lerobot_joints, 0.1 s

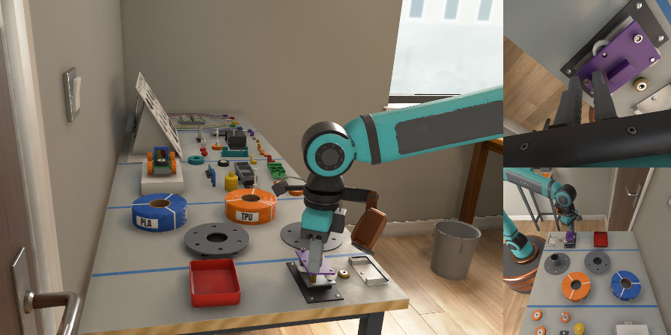R joints 9 -3 109 0 74 -164, 610 -83 63, 0 0 -100, -42 -91 -1, 14. Base. Camera 818 615 494, -11 -94 -32, -99 10 4
{"j1.pos": 8.7, "j2.pos": -3.1, "j3.pos": 109.1, "j4.pos": 0.3, "j5.pos": 73.7, "j6.pos": -164.1, "grip.pos": 13, "forward.pos": 0.0, "left.pos": 0.0, "turn_left.pos": 0.0}

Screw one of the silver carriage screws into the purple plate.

{"j1.pos": 8.7, "j2.pos": -3.1, "j3.pos": 109.1, "j4.pos": 0.3, "j5.pos": 73.8, "j6.pos": -168.3, "grip.pos": 13, "forward.pos": 0.0, "left.pos": 0.0, "turn_left.pos": 0.0}
